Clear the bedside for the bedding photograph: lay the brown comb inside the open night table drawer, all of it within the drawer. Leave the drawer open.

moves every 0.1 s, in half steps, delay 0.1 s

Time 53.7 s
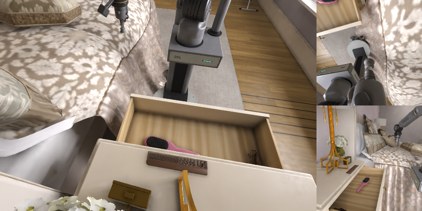C553 R472577402500600500401500515040e540491442

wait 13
R509504484500510500500
R520510466498520498500
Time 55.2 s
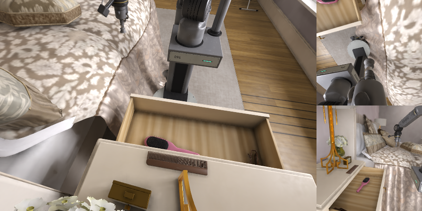C553 R472577402500600500401500515040e540491442

R532516443498524498500
R541518423498524498500
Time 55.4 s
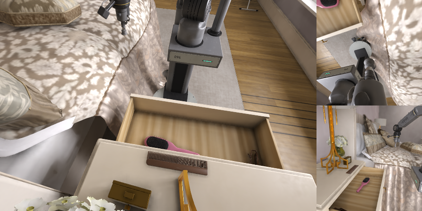C553 R474579398501600499403501523040e540491441

R547522414498524498500
R551524411498526498500
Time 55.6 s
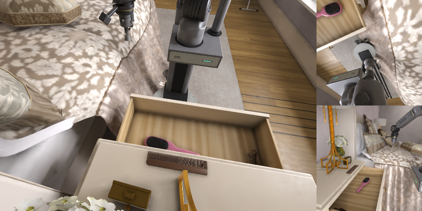C553 R478581390501600499405501532040e540492438

R551524409498528498500
R551524411498528498500
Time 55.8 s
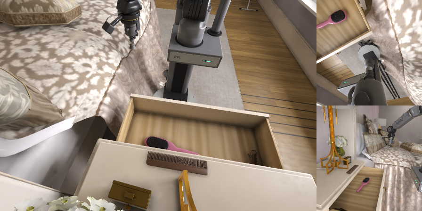C553 R483583383501600498408502539040e540493433

R549524412496528499500
R549524412496528499500
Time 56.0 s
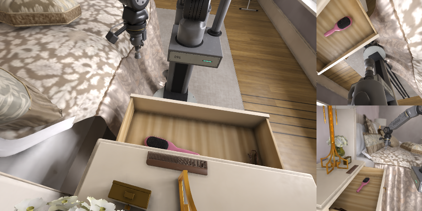C553 R490586370502600497414503551040e541495428

R551526411498528498500
R551526411498528498500
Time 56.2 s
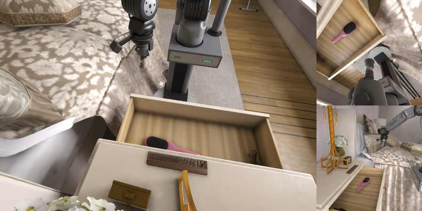C553 R495589360502600496420504560040e542497422

R549526412496528499500
R549526412496530499500
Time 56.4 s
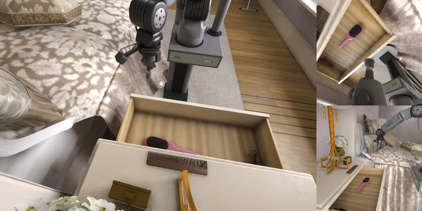C553 R500591353502600495425504566040e543500416

R549528412496530499500
R549530412496528499500
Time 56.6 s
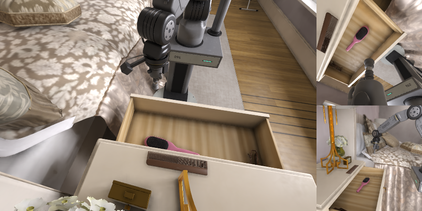C553 R505594343501600494433505574040e545504410

R549530412498528498500
R547532412498528498500
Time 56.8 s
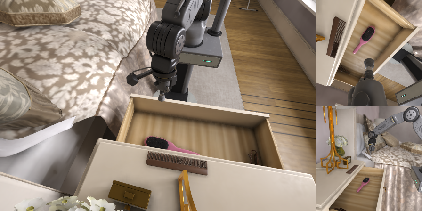C553 R512598330501600492444507583040e547509403

R547536414496528499500
R548536416496528499500
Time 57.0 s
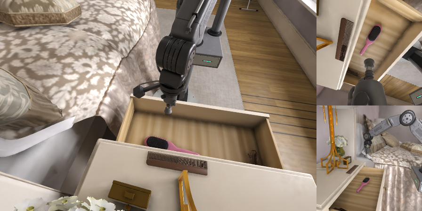C553 R517601320501600492454507588040e550515397

R545540414496526499500
R542546417496526499500
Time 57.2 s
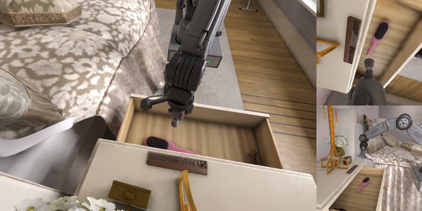C553 R523605311500600491464509593040e552522391

R536550428498526498500
R530548442498524498500
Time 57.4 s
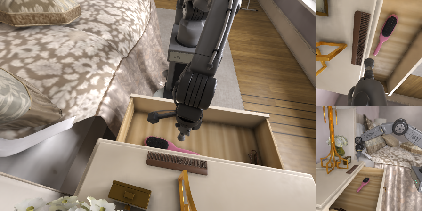C553 R527611302500599490473510596040e553532385

R518542462496524499500
R509532480496522499500
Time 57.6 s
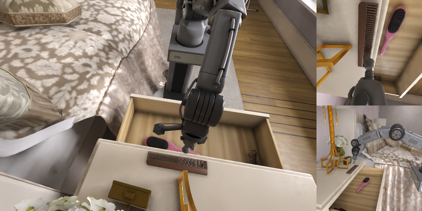C553 R531616295499599490482510598040e554541381

R503518493498512500500
hold
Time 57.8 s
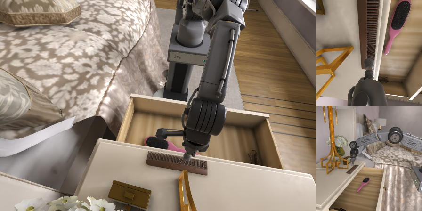C553 R532619293499599489489511599040e554545379

hold
hold
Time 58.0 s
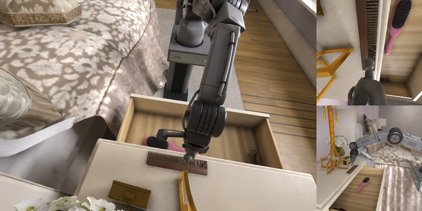C553 R532621292498599488492512599040e554545379

R493510497500500500460
R491522496
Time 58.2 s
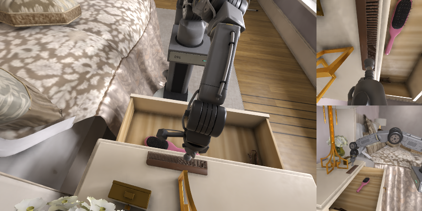C553 R532621292498599488492512599040e554545379

R489528494
R491528494
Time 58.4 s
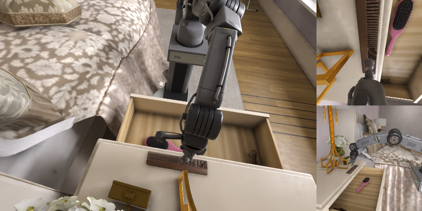C553 R531623292498599488492512599040e553547378

R493528495
R495528497
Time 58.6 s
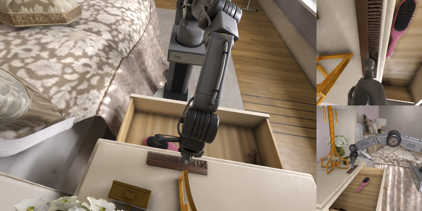C553 R530627291498599488492512599000e552550378

R497524496
R500518498
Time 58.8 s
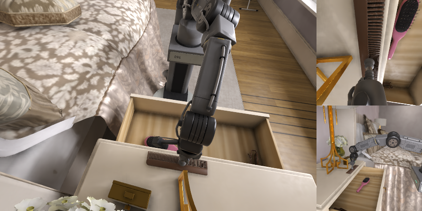C553 R529630291498599488492512599000e551553377

R500514498
R500512500
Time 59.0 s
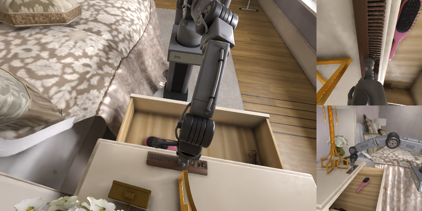C553 R529631291498599488492512599000e551554377

R500512500
hold
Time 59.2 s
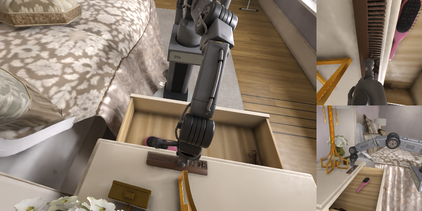C553 R529631290498599488492512599000e551555377

hold
R500500502
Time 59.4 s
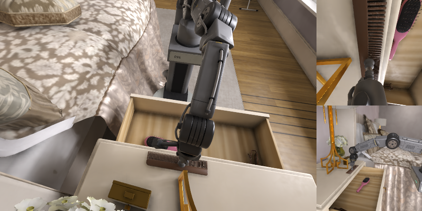C553 R529631290498599489492511599000e551555376

R502488510
R507470525
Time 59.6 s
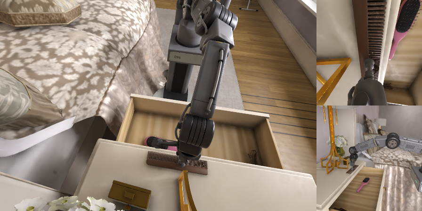C553 R529631291498599489492511599000e551555377

R512460543502500500500
R516468566504500499500e536418530
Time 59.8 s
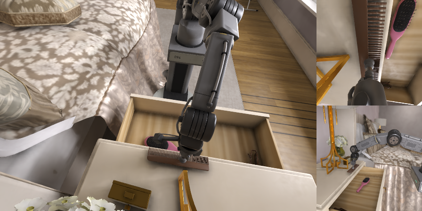C553 R530627294498599488492512599000e553549378

R522484586504500499500
R523500593506500499500
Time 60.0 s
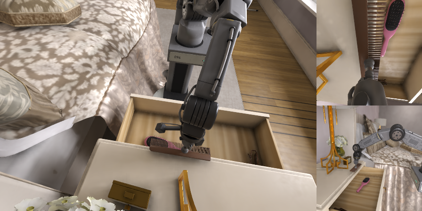C553 R532624302499599489492511599000e557539381

R523518593508500499500
R523536591
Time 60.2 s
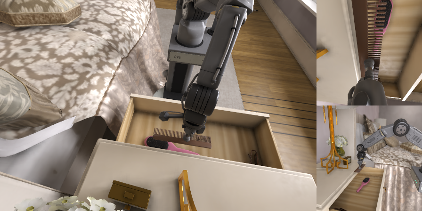C553 R535625313499600491492509599000e560531386

R522548587506502501500
R520560578508500499500
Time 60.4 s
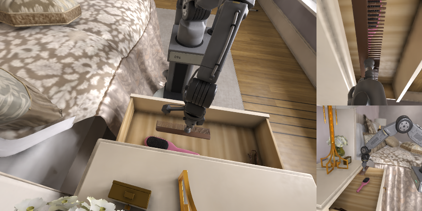C553 R537630323499600493493507599000e562526389

R518570568506500499500
R513578559506500499500
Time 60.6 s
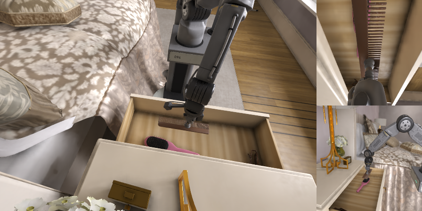C553 R539635329500600495493505600000e563524390

R513584548506500499500
R509590537504500499500
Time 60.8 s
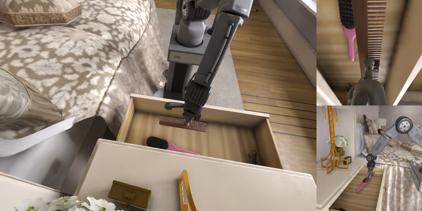C553 R541646338500600498493502600000e563526389

R507590527504500499500
R503582518
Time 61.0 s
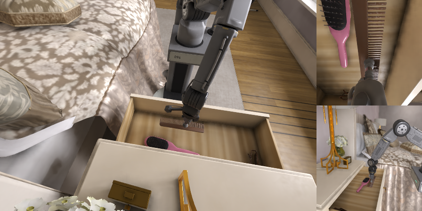C553 R542653341500600499493501600000e562531386

R504568509
R501548504
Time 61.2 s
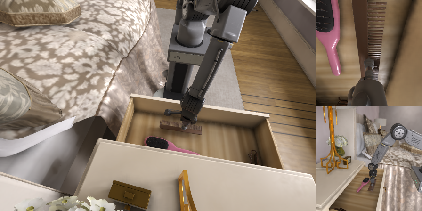C553 R543664343500600500493500600000e561538382

R500532502
R500516500
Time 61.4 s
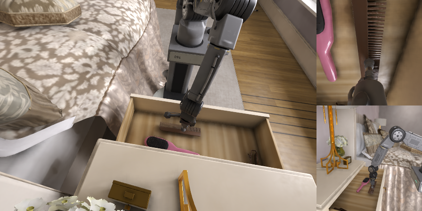C553 R543669343500600500493500600000e560542381

hold
hold
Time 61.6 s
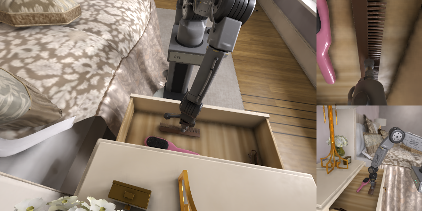C553 R543671343500600500493500600000e560543380

hold
R500504500
R500508500
R500510500
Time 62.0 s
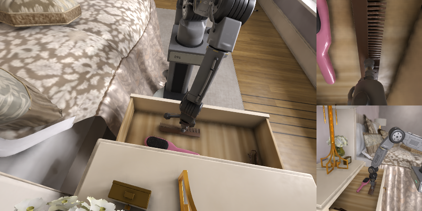C553 R543671343500600500493500600000e560544380

R500512500
R500512500
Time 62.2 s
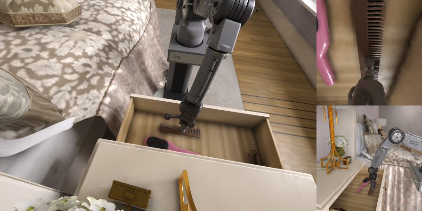C553 R543672343500600500493500600000e559545380

R500510500
R500510500
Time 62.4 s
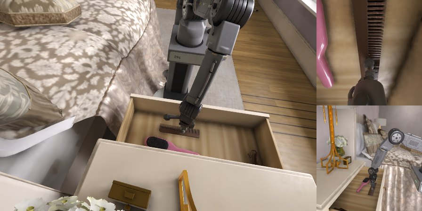C553 R543673343500600500493500600000e559546379

R500514500
R500500500
